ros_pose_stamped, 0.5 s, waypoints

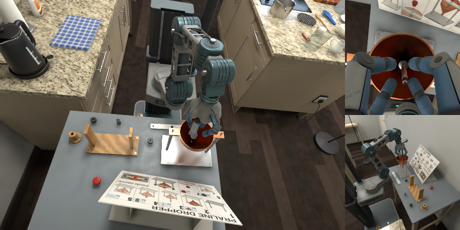R 471 117 246, 18 4 -98, -57 -81 -14, 35, tips 0 -27 157, 27 0 158, 0 27 158, -28 0 157. Base. Camera 778 -69 846, -51 12 -85, 0 99 14
pose: {position: {x: 0.4713, y: 0.1166, z: 0.2457}, orientation: {x: -0.947, y: 0.307, z: -0.081, w: 0.049}}
gripper: {position: 0.0353}
thumb: {thumb_x: 0.0000, thumb_y: -0.0270, thumb_z: 0.1571}
index: {index_x: 0.0273, index_y: 0.0000, index_z: 0.1576}
middle: {middle_x: 0.0000, middle_y: 0.0273, middle_z: 0.1578}
ring: {ring_x: -0.0277, ring_y: 0.0000, ring_z: 0.1569}
base: {forward: 0.0000, left: 0.0000, turn_left: 0.000}

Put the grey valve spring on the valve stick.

pose: {position: {x: 0.4716, y: 0.1170, z: 0.2939}, orientation: {x: -0.947, y: 0.307, z: -0.080, w: 0.046}}
gripper: {position: 0.0354}
thumb: {thumb_x: 0.0000, thumb_y: -0.0272, thumb_z: 0.1572}
index: {index_x: 0.0280, index_y: 0.0000, index_z: 0.1567}
middle: {middle_x: 0.0000, middle_y: 0.0272, middle_z: 0.1578}
ring: {ring_x: -0.0276, ring_y: 0.0000, ring_z: 0.1579}
base: {forward: 0.0001, left: 0.0000, turn_left: 0.000}
